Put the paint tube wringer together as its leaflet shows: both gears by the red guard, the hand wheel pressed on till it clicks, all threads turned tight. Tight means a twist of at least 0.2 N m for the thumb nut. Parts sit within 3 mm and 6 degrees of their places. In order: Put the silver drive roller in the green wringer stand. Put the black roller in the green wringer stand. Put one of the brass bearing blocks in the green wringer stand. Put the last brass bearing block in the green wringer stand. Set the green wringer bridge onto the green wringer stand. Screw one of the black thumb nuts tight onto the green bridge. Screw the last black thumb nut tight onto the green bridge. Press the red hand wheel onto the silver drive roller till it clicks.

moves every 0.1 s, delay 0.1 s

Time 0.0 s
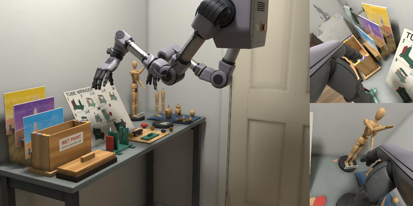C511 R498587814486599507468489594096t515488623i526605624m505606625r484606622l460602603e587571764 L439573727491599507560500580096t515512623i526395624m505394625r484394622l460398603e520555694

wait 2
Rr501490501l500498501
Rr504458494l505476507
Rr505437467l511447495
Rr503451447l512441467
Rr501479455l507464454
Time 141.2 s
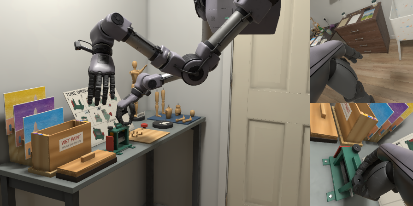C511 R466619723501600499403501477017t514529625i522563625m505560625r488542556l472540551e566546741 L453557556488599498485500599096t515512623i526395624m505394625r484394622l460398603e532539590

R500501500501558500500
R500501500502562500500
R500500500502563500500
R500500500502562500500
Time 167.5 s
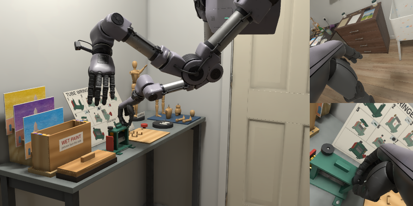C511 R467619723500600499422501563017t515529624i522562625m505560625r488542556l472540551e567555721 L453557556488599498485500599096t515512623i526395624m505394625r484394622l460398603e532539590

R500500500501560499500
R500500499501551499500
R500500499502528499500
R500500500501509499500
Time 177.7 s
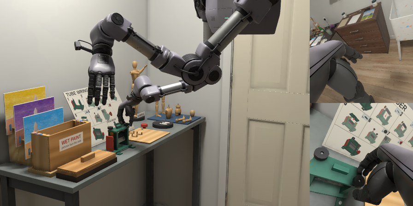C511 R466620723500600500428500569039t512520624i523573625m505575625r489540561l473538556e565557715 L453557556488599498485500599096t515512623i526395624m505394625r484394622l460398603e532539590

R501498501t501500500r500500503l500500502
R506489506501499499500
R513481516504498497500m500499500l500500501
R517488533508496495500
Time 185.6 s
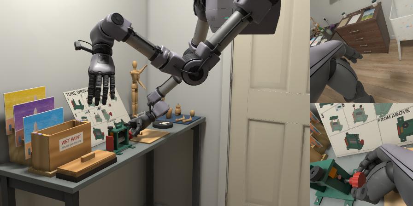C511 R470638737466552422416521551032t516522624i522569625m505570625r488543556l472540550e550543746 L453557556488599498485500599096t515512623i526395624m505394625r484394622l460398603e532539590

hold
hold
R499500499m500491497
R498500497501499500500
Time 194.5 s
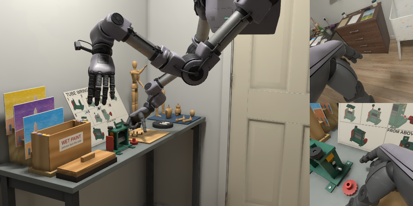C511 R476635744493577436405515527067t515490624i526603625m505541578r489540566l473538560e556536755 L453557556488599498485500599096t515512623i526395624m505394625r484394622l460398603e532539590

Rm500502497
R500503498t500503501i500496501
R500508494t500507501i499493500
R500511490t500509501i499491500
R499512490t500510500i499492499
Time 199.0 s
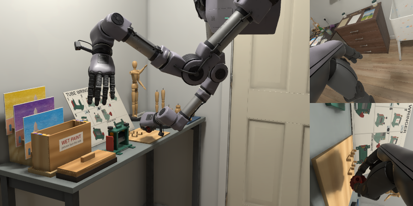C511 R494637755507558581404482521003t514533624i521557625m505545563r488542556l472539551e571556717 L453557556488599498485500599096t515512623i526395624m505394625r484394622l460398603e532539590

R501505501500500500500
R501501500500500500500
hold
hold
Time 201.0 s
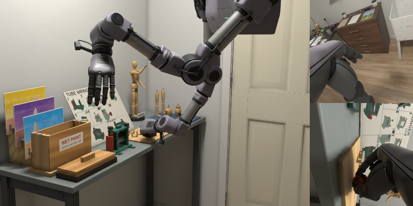C511 R493644754506556583404481520006t513531624i521559625m505545563r488542556l472539551e565557714 L453557556488599498485500599096t515512623i526395624m505394625r484394622l460398603e532539590

Rt501493500i501509500m500499503r500499503l500499502
Rt501490500i501511500m500499507r500499505l500499504
Rt501491500i501511500m500498507r500498506l500499505
Rm500500506r500499506l500499505
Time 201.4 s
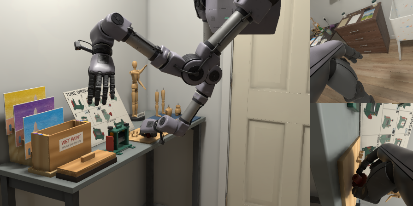C511 R493644754506556583404481520018t514523624i522569625m505543568r489541560l473538554e565557714 L453557556488599498485500599096t515512623i526395624m505394625r484394622l460398603e532539590

Rm500500504l500499504
R500499499m500501503r500500503l500500503
R499494492
R499486485m500500501
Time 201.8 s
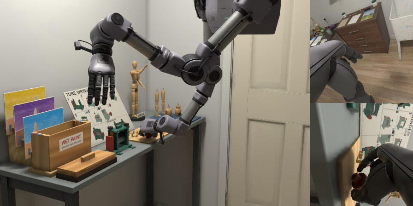C511 R493643753506556583404481520024t514519624i523574625m505544573r489540565l473538559e565557714 L453557556488599498485500599096t515512623i526395624m505394625r484394622l460398603e532539590

R499475483498501497500
R499468487494502492500
R498475494486505484500
R498487500479508476500
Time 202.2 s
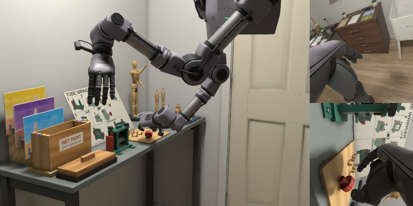C511 R493633747513561578403490523025t514519624i523574625m505543574r489540566l473538559e573556714 L453557556488599498485500599096t515512623i526395624m505394625r484394622l460398603e532539590

R498495505473507474500
R499497509468505478500
R502496515464501487500
R504493521461498496500
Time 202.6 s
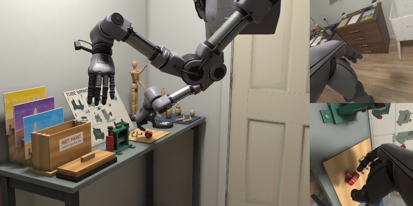C511 R494631748540579547409532525025t514519624i523574625m505543574r489540566l473538559e571554723 L452557556488599498485500599096t515512623i526395624m505394625r484394622l460398603e532539590

R506491524462497504500
R506492524464498508500
R504493521470499508500
R502495517478500507500
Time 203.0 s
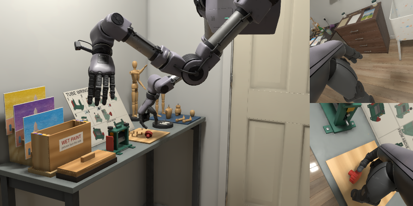C511 R496629755534594503406534502025t514519624i523574625m505543574r489540566l473538559e572534755 L453557556488599498485500599096t515512623i526395624m505394625r484394622l460398603e532539590

R501497513483501506500
R502498513484501505500
R502498513485500505500
R499501510488502508500
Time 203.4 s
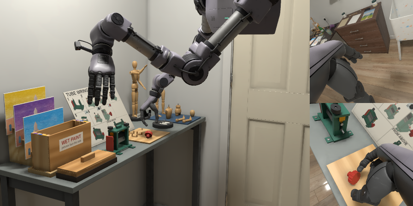C511 R497628759527594480404526494025t514519624i523574625m505543574r489540566l473538559e567521767 L453557556488599498485500599096t515512623i526395624m505394625r484394622l460398603e532539590

R498504506491504511500
R498508504492506511500
R497508505493506511500
R496507504494506511500
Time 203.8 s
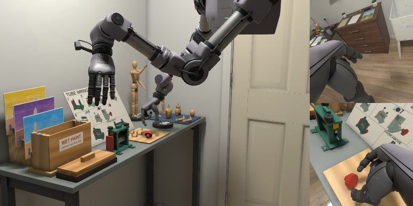C511 R495630762511594466401511498025t514519624i523574625m505543574r489540566l473538559e564519769 L453557556488599498485500599096t515512623i526395624m505394625r484394622l460398603e532539590

R497504502495504509500
R497502501497502505500
hold
R500500499
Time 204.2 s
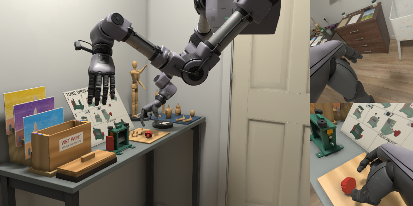C511 R493632763499592461400500502025t514519624i523574625m505543574r489540566l473538559e561521767 L453557556488599498485500599096t515512623i526395624m505394625r484394622l460398603e532539590

R501500499500500500500
hold
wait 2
Rt500498501i500503501m500500502
Rt500490502i501512502m500503518
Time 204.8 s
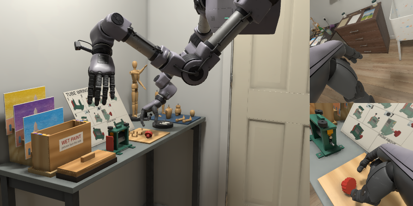C511 R494632762499592461400500502025t514519624i523574625m505543574r489540566l473538559e561521767 L453557556488599498485500599096t515512623i526395624m505394625r484394622l460398603e532539590

Rt500479501i502523501m500519539
Rt501474499i502525499m500552546
Rt501479497m500554531
Ri501509498m500541510
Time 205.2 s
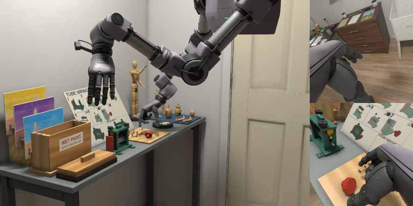C511 R494632762499592461400500502066t515499625i525597627m505564616r489540566l473538559e561521767 L453557556488599498485500599096t515512623i526395624m505394625r484394622l460398603e532539590

Rt500496499m500518500
hold
Rm500503499
Rt500501500i500499500m500500499
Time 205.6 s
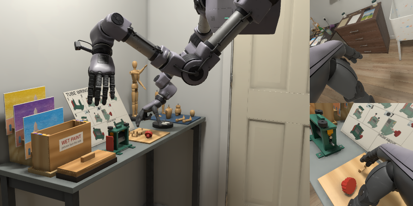C511 R494632762499592461400500502096t515488623i526605625m505605626r489540566l473538559e561521767 L453557556488599498485500599096t515512623i526395624m505394625r484394622l460398603e532539590

R501503499499503501500t500504501i500495500m500496499
R502506498499507502500t500507501i499493500m500492500
R503508497499509503500t500509501i499491500m500490500
R502507496499510503500t500510501i499491500m500490501
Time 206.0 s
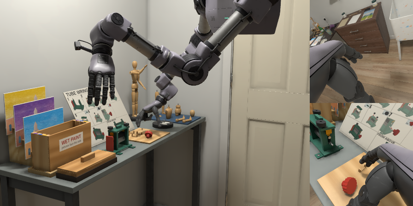C511 R494633762496592460400499507093t515492624i525598626m505602625r489540566l473538559e562522767 L452557556488599498485500599096t515512623i526395624m505394625r484394622l460398603e532539590

R501507496499508503500t500511500i499490500m500490500
R501508497499507502500t500511500i499490500m500489500
R500507497499505501500t500511500i499490500m500489500
R500507496499503501500t500510500i500496500m500490500
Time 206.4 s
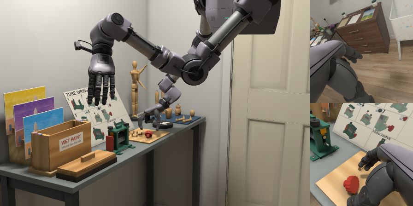C511 R494636760488591460402495519067t515505625i524586626m505588625r489540566l473538559e564525764 L453557556488599498485500599096t515512623i526395624m505394625r484394622l460398603e532539590

R499506497t500503500i500496500m500495500
R499506497t500503500i500497500m500497500
R499506497t500501500i500499500
R499507497t500513498i500494499m500493498r500500498l500500499
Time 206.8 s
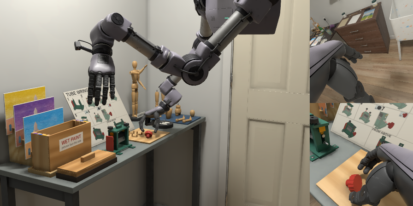C511 R494639759486590460402494521051t515513625i523579626m505579625r489540566l473538559e564528762 L453557556488599498485500599096t515512623i526395624m505394625r484394622l460398603e532539590

R499507497t500501500i500499500m500499500r500501500l500500501
R499507497t500499500r500500501
Rl500500501
hold
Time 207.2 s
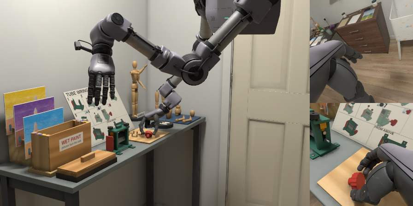C511 R493641758486590460402494521044t515517624i523577625m505577625r489540566l473538560e563531759 L453557556488599498485500599096t515512623i526395624m505394625r484394622l460398603e532539590

hold
hold
R501500499504500501500
R502500498506500502500
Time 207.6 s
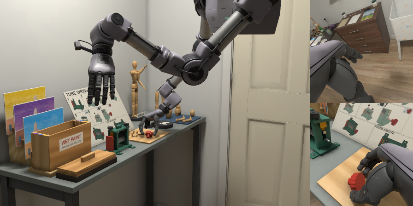C511 R493642758486590460402494521047t515516624i523578626m505577625r489540566l473538560e563532759 L453557556488599498485500599096t515512623i526395624m505394625r484394622l460398603e532539590

R502501498505499501500
hold
R499500500500500500500
hold
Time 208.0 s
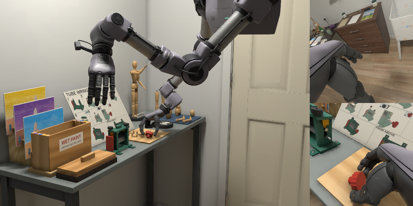C511 R494642757485593465402492520047t515516624i523578626m505577625r489540566l473538560e565531759 L453557556488599498485500599096t515512623i526395624m505394625r484394622l460398603e532539590

R501500500
hold
hold
Rt500502500i500498500m500498500
Rt500506500i499495500m500495500
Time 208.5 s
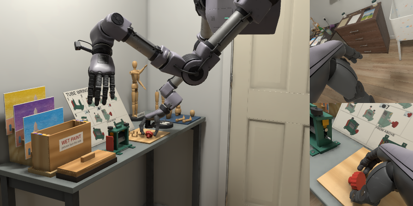C511 R494642757485592465402492521046t515516624i523578626m505577625r489540566l473538560e565531759 L453557556488599498485500599096t515512623i526395624m505394625r484394622l460398603e532539590

Ri499495500m500495500
Rt500505500i499494500m500495500
Rt500504500i499494500m500495500
Rt500499500i500499500m500495500
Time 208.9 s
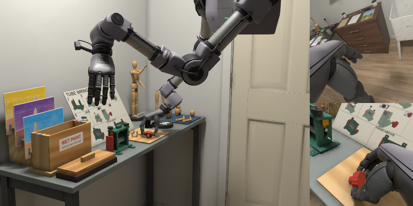C511 R494642757485592465402492521036t515521624i523572626m505572626r489540566l473538560e565531759 L453557556488599498485500599096t515512623i526395624m505394625r484394622l460398603e532539590

R500500500t500505499i500497499m500498499r500500499l500500499
Rt501514497i500494498m500496498r500500497l500500497
Rt502522495i499490498m500492497
Rt502522495i499490498m500491497r500500497l500500497
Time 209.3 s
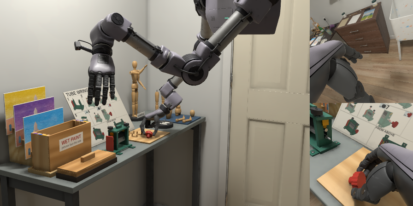C511 R494642757485592465402492521033t515522624i523570625m505570625r489540564l473538558e565531759 L453557556488599498485500599096t515512623i526395624m505394625r484394622l460398603e532539590

R499498499t502521494i499488497m500490496r500500497l500500498
R497492498497501500500r500500497l500500498
R495486497494502499500r500500497l500500498
R490488495490504498500m500490497r500501497l500500498
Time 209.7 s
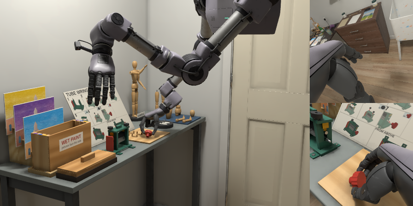C511 R493640757485592463403492522032t515523624i523570625m505570625r489540561l473538555e565530760 L453557556488599498485500599096t515512623i526395624m505394625r484394622l460398603e532539590

R486495492486506498500
R484500490484507498500r500501498l500501498
R484500490484507498500
R484499491484507497500
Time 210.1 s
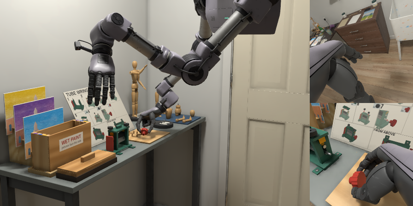C511 R488637753483583447405501531032t515523624i523570625m505570625r488541558l473538553e562531760 L453557556488599498485500599096t515512623i526395624m505394625r484394622l460398603e532539590

R485500491484507497500r500501499l500501499
R485500491485506498500
R485501490485506498500
R484500490484507497500
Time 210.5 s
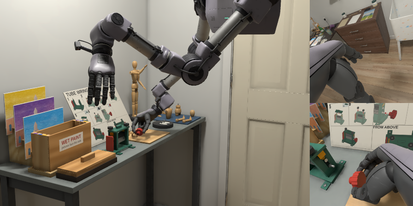C511 R481637748480569431408512538032t515523624i523570625m505570625r488542557l472539552e557535756 L453557556488599498485500599096t515512623i526395624m505394625r484394622l460398603e532539590

R484501490484507497500
R484502489485506498500
R484503487486506498500
R486504484490504498500
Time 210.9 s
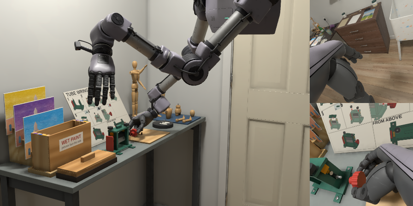C511 R474637743475553419413524542032t515523624i523570625m505570625r488542557l472540552e548540750 L453557556488599498485500599096t515512623i526395624m505394625r484394622l460398603e532539590

R489506484
R493505489
hold
hold
